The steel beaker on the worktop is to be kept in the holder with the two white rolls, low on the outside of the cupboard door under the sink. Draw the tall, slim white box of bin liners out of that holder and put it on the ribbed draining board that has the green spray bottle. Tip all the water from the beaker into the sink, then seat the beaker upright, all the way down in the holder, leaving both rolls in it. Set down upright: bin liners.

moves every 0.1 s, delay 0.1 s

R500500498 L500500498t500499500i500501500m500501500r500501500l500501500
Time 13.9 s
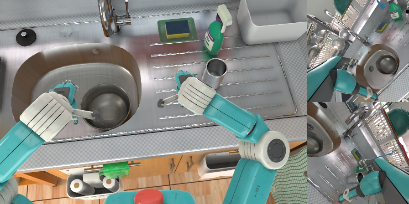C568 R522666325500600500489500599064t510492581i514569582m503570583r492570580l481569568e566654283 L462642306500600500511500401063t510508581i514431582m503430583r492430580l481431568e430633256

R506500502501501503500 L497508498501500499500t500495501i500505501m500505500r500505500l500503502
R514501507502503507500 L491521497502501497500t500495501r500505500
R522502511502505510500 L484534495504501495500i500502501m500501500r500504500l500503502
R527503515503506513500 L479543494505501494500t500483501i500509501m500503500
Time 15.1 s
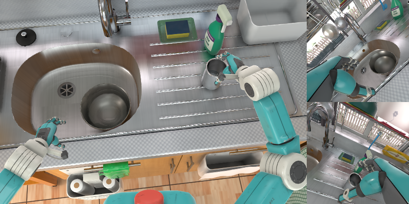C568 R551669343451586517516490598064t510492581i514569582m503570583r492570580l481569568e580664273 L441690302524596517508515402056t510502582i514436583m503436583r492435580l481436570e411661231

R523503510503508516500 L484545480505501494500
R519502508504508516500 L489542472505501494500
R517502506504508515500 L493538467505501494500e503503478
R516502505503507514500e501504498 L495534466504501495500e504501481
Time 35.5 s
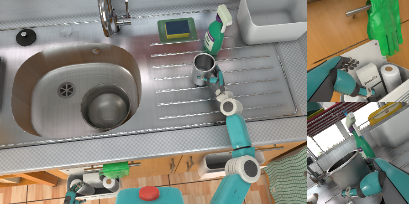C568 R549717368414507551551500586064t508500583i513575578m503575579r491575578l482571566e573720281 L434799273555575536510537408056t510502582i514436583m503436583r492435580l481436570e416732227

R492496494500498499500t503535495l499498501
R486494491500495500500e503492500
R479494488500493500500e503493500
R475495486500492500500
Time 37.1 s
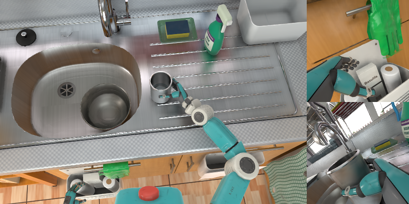C568 R512717351401508513513500599064t510500583i513575578m502575579r491574578l481569567e572719282 L434799273555575536510537408056t510502582i514436583m503436583r492435580l481436570e416732227

hold
hold
Rt500536494r501493502
hold
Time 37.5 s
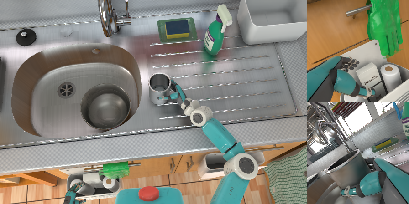C568 R512719350401508513513500599064t511500583i513575578m503575579r491574578l481569567e572719282 L434799273555575536510537408056t510502582i514436583m503436583r492435580l481436570e416732227

Rt499518500i500493502m500495501r500497501l500499500
Rt500499500i500499500m500499500r499500500l500499500
Rt500498500i500502499m500502499r500502499l500502499
Rt500497499i500504497m500504497r500504497l500503498
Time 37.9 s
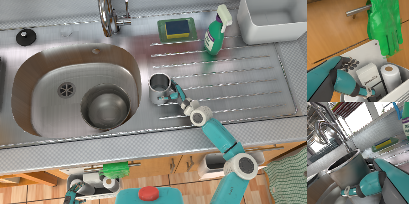C568 R512719350401508513513500599064t511500583i513575578m503575579r491575578l481569567e572720282 L434799273555575536510537408056t510502582i514436583m503436583r492435580l481436570e416732227

Rt500493498i500510494m500511493r500510493l499508494
Rt500481490i500509494m500511493r501510493l499510491
Rt499481488i500507496r501509494l499508493
Rt499487490l499506494
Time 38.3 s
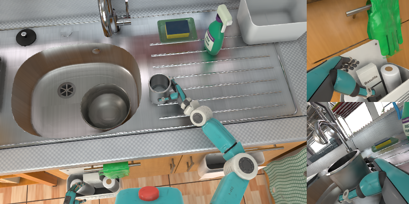C568 R512719350401508513513500599064t510489580i513584573m502584573r491583572l481577561e572720282 L434799273555575536510537408056t510502582i514436583m503436583r492435580l481436570e416732227

Rt500494495i501502499l499503496
Rl499502497
hold
Rt500500499
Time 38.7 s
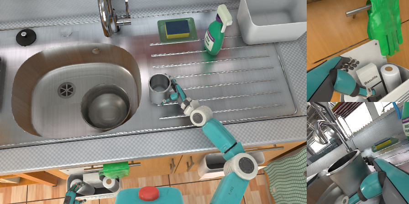C568 R512719350401508513513500599064t510476571i514587571m502588571r492588569l480582556e572719282 L434799273555575536510537408056t510502582i514436583m503436583r492435580l481436570e416732227

hold
hold
R506498498
R514495497
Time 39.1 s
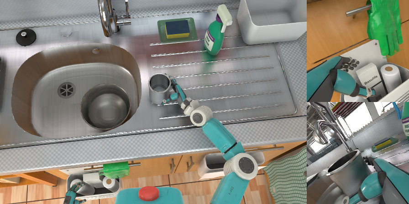C568 R512719350401508513513500599064t510475570i514587570m502588571r492588569l480582556e572719282 L434799273555575536510537408056t510502582i514436583m503436583r492435580l481436570e416732227

R523491495
R531488494
R536485493
R538481491
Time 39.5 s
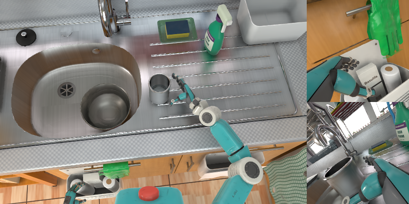C568 R520716349401508513513500599064t510475570i514587570m502588571r492588569l479582555e576720279 L434799273555575536510537408056t510502582i514436583m503436583r492435580l481436570e416732227

R539476488l500501499
R541471486e516487485
R542469484501500501500e515486485
R543468483501501501500e514486484
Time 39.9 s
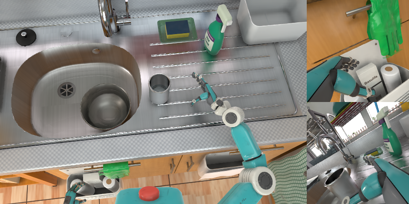C568 R535708346401508513513500599064t510475570i514587570m502588571r492588569l479583554e583717272 L434799273555575536510537408056t510502582i514436583m503436583r492435580l481436570e416732227

R544470483500502501500e512486485
R544471483500503500500
R541474484500503500500
R535478486500503500500
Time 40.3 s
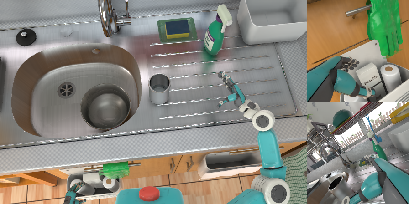C568 R553695339401507515515500599064t510475570i514587570m502588571r492588569l479583554e589711265 L434799273555575536510537408056t510502582i514436583m503436583r492435580l481436570e416732227

R524485490500503500500
R510493494
hold
R499500499
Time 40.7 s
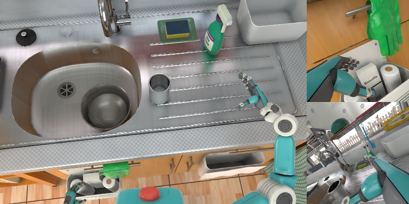C568 R566687334402507519519500598064t510475570i514587570m502588571r492588569l479583554e591708262 L434799273555575536510537408056t510502582i514436583m503436583r492435580l481436570e416732228

hold
L500502504
L500505513
L499509520501500499500
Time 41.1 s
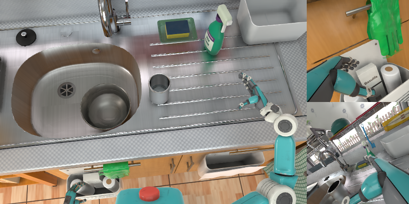C568 R566687334402507519519500598064t510475570i514587570m502588571r492588569l479583554e591708262 L434799274555575536510537408056t510502582i514436583m503436583r492435580l481436570e416732228

L499511525
L500511523
L502511518
L505512512
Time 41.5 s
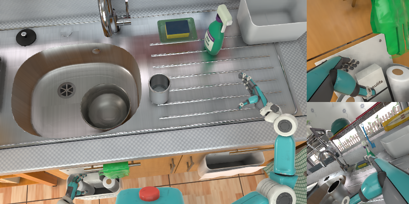C568 R566687334402507519519500598064t510475570i514587570m502588571r492588569l479583554e591708262 L434804284556574537510538408056t510502582i514436583m503436583r492435580l481436570e420739233

L506512506
L506511501
L506510500
L505508500
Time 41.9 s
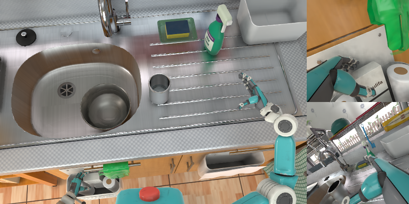C568 R566687334402507519519500598064t510475570i514587570m502588571r492588569l479583554e591708262 L436809287556574537511538408056t510502582i514436583m503437583r492436580l481436570e425745236

hold
hold
hold
L501502497496501500500t500495500i500504500m500505500r500505500l500504502
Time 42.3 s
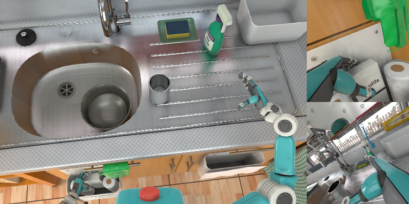C568 R566687334402507519519500598064t510475570i514587570m502588571r492588569l479583554e590708262 L437811287555575537510538408056t510502582i514436583m503437583r492436580l481436570e427747237

L503504494491501499500
L504504492488500499500i500504500m500505500r500505500l500504502
L504503491486500499500t500496500i500504500m500505500r500505500l501505501
L502501491487500499500t500496500i500504500m500505500r500505500l501505500
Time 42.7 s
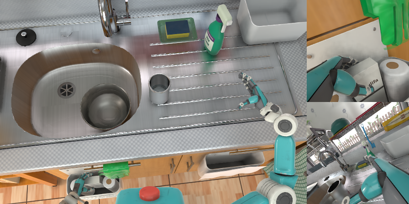C568 R566687334402507519519500598064t510475570i514587570m502588571r492588569l479583554e591708262 L438812285556578528510528404047t510498582i514440583m503442583r492441580l481440572e425745237

L501500492489500499500t500496500i500504500m500505500r500505500l500505500
L501500495494500499500t500496500i500504500m500505500r500505500l500504500
Lt500496500i500504500m500505500r500505500l500505500
Lt500496500i500505500m500505500r500505500l500505500
